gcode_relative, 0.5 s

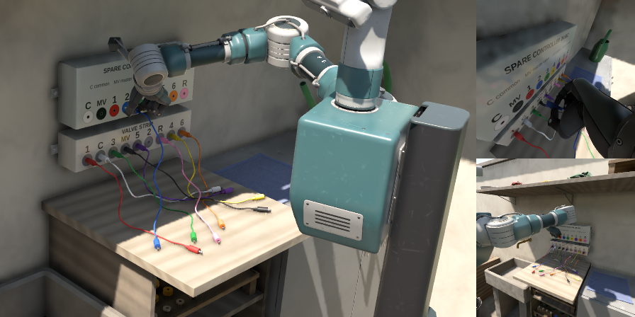R 638 -265 233, 46 -4 -89, -8 -100 1, 1, tips 19 35 106, 19 58 108, 6 45 63, -10 44 55, -22 42 51. Base. Camera -255 1251 864, 35 -86 -38, -91 -41 9

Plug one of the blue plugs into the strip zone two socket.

G91 G1 X-17.2 Y-84.9 Z-78.2 A2.5 B0.0 C-5.7 S0.0
